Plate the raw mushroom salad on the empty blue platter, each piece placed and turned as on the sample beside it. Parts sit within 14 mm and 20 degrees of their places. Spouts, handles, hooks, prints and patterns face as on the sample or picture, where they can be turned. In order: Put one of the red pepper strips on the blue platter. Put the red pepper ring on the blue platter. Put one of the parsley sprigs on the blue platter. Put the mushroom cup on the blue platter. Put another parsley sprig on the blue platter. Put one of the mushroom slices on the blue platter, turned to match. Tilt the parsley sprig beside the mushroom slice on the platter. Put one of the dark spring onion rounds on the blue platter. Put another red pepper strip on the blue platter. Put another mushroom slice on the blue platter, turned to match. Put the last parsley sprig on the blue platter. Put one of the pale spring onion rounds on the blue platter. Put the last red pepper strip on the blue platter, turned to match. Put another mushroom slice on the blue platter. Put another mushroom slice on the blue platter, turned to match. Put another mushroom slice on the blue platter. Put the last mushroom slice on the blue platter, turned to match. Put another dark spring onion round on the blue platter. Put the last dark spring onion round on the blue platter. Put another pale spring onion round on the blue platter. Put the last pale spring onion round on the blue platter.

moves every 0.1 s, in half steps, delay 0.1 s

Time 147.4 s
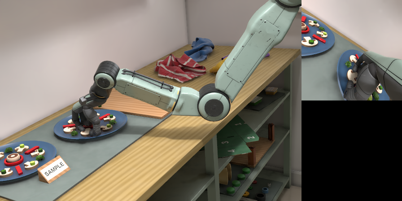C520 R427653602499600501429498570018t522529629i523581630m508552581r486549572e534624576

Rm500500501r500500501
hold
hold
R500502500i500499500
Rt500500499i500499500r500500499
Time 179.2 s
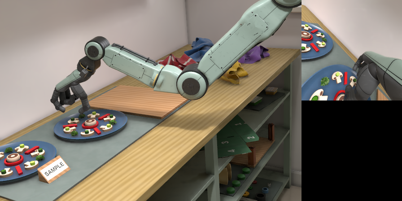C520 R413637623498600501405497530036t519517639i521592636m508552589r487549579e521611592

R541474574498474500500t502490507i499506511
R539474572498474500500i500507505
R534480562500474500500t502496501
R527484549500476500500t501500500
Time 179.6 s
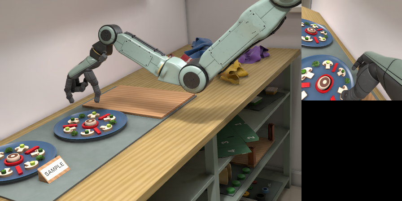C520 R422632639497600500401497510053t520506649i520604650m508552589r487549580e524610604

R519490532500486498500t500501500
R510494519t498501500
R503498508
Rt499500500
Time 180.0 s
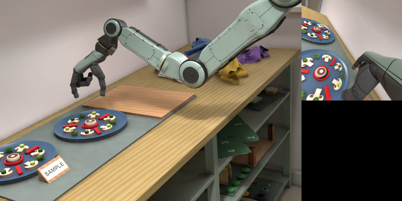C520 R426630646498600500400498501053t520507649i520605650m508552589r487549580e525608610

hold
hold
hold
hold
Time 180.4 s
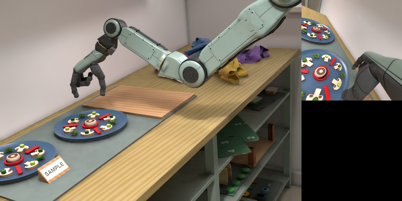C520 R426630646498600500400498501053t520507649i520605650m508552589r487549580e525608610

R500500498
hold
hold
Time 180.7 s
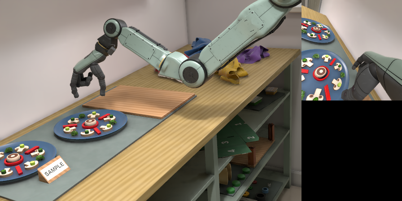C520 R426630645498600500400498501053t520507649i520605650m508552589r487549580e525608610

hold
hold
hold
hold
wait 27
done
